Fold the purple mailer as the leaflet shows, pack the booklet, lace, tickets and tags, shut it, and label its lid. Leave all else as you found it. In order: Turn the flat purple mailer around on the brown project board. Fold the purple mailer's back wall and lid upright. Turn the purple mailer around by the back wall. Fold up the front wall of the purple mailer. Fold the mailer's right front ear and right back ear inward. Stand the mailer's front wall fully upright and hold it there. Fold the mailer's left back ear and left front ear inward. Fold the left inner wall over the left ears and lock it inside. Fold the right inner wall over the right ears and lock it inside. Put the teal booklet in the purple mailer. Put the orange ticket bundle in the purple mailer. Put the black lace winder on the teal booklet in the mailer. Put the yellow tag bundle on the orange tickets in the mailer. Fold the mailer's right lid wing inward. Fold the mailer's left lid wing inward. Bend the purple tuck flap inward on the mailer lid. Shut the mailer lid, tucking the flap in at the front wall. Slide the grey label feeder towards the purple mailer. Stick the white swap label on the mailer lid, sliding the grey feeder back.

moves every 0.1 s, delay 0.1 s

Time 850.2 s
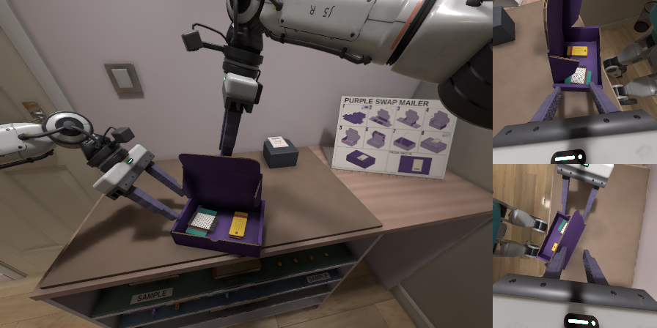C536 R487552334477597500486497599048e561504291 L455589324559581501502500400070e373530261

R503472495518511496506e510466477 L499512501
R501483488518509495500 L499510501
R501495482517507495506 L499508500
R500505478515504495500 L499509500
R500509477513503495500
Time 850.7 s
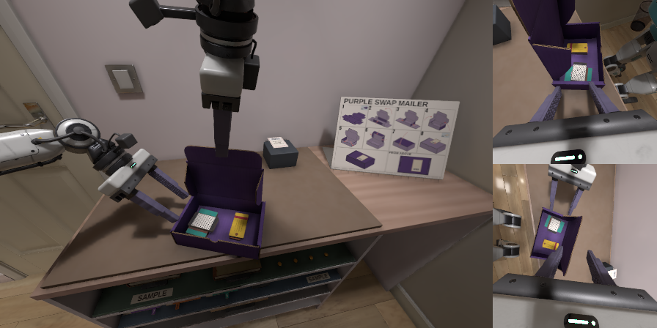C536 R488543328487593535501465594060e566488280 L455592325560580499499499400070e374531264

R500509481509502495500
R499507488505501497500
R499504495502500499500
hold
hold
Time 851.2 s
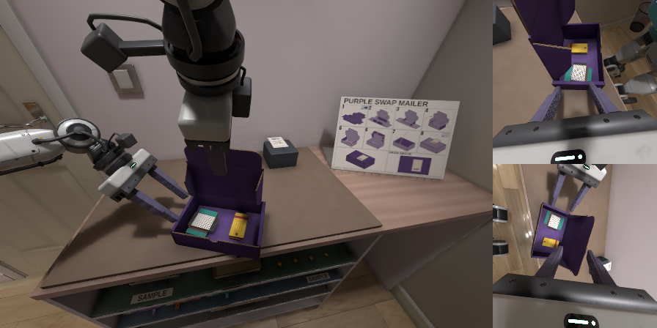C536 R488546320493588547501453588060e566482274 L455592325560580499499499400070e374532264

hold
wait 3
R499500502
hold
hold
hold
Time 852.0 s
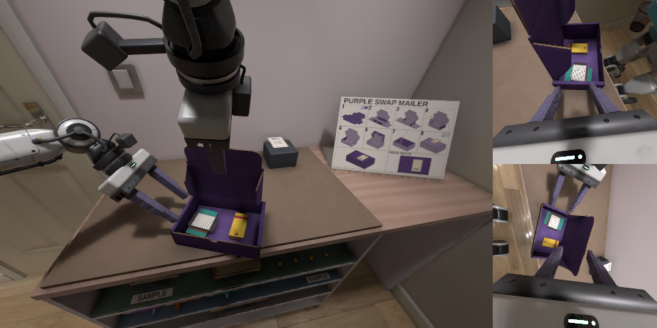C536 R488546321493588547501453588060e566482274 L455592325560580498499499400070e374532264

R501499503496501501500
R502497507492503503492
R504496512486506506500
R505496515482507507481
R505501516483506507500
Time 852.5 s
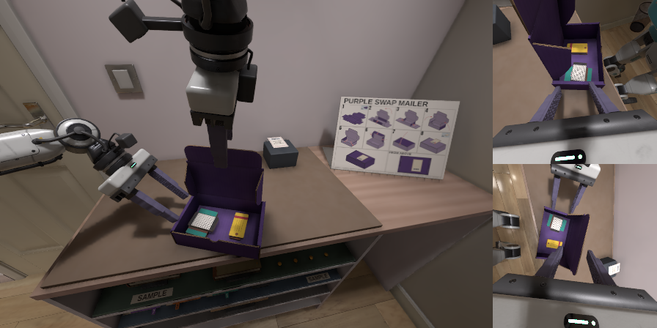C536 R489545324490594533509468594060e567486277 L455592325560580499499499400070e374532264

R503507513487505505468
R502514510493503503500
R501519506497501501486
R501520504
R500517504500500500485
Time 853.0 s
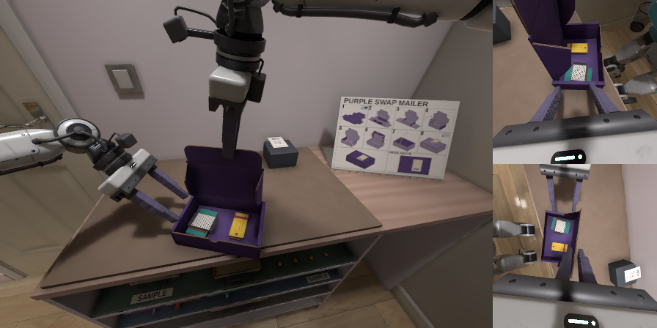C536 R490551329485597517516485598014e567494284 L455592325560580498499499400070e374531264

R500513503e501501500
R500511502
hold
hold
L499507500
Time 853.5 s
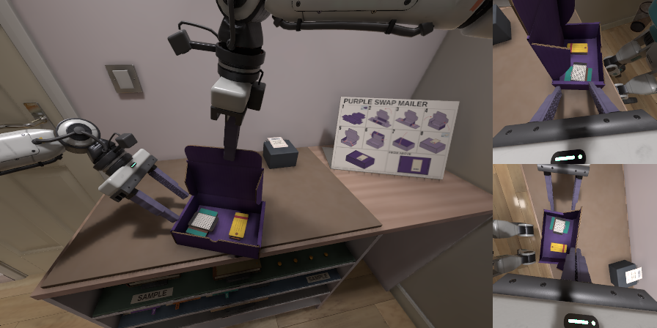C536 R490553330485597518516485597002e567494285 L455592326560580499500499400070e374532264

R500511502 L499506501
R500511503499499500500 L499504501
R499511504499498500500 L499503500
R498511505500497500500 L499503500501499501500
R497511506500495500500 L498503501
R495512507499493500500 L498503501501498501500
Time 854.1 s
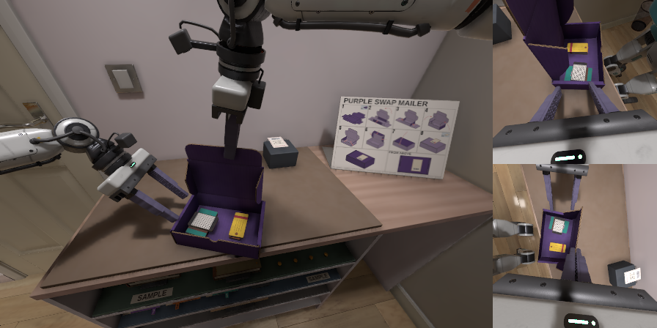C536 R490553331485597518515484598002e567494285 L455592325559580500500500400070e374531264

R494512508499492500500
R493511508499493499500 L499502501500498501500
R493511508499493499500 L499502501500498500500
R493511507499494499500 L499501501500498500500
R493511506500494499500 L499501501500498500500
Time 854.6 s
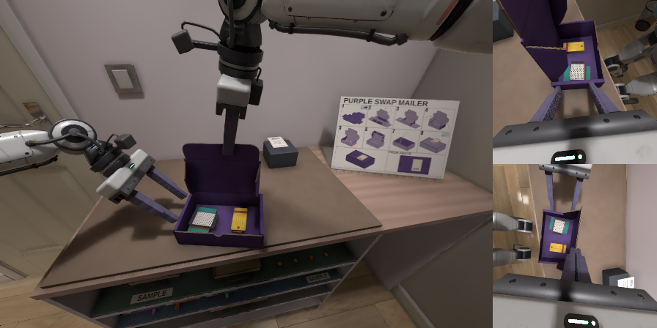C536 R489553335482597516503485599002e565497287 L454592325559581502504500400070e373531262

R493511506500494499500 L499501501
R493511506499495499500 L499501501500499500500
R493511505499496499500 L499502501
R495511503499497499500
R495511501 L499504501
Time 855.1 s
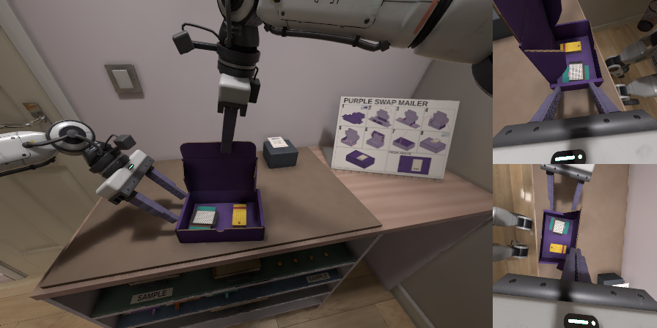C536 R487553338481597514495484599002e562499289 L454592325558581503506500400070e372532261

L499505501
L499505501
L499506501
hold
hold
R495510501 L499504501
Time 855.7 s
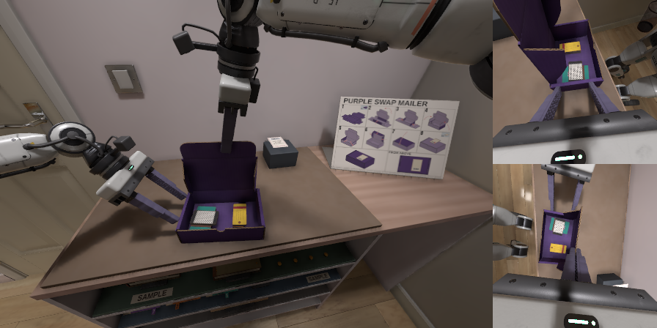C536 R487553338481597514494484599002e562499289 L454593325559581504506500400070e372532261

R496509501 L499502500
R497507500 L500499499
R498505500 L501495498
R499503500500500499500 L502493498
L502495498
